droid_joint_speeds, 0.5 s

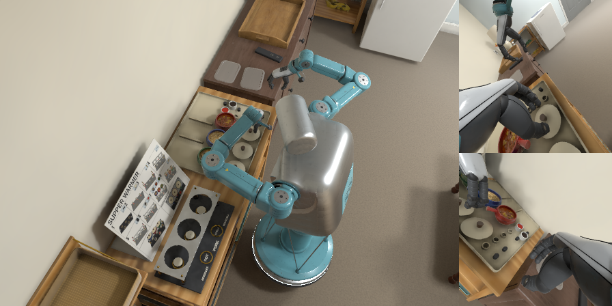R joints 117 119 -80 135 96 -72 7, 355 -438 178, 0 0 -100, 99 16 0, 37, tips 15 21 124, 24 73 125, 7 73 125. L joints 103 -4 -83 102 72 -65 29, 366 -189 132, 0 0 -100, -17 99 0, 39, tips 15 -20 125, 23 -74 126, 6 -74 125. Torso joints 164. Base. Camera 55 929 1579, 21 -53 -82, -91 -41 3

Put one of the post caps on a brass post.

[0.00, 0.00, 0.01, 0.01, 0.00, 0.00, 0.01, 0.61, 0.000, 0.000, 0.000, 0.000, 0.000, 0.000, 0.000, 0.000, 0.000, 0.00, 0.01, 0.00, 0.01, 0.00, 0.00, 0.01, 0.60, 0.000, 0.000, 0.000, 0.000, 0.000, 0.000, 0.000, 0.000, 0.000, 0.000, 0.079, -0.231, -0.146]
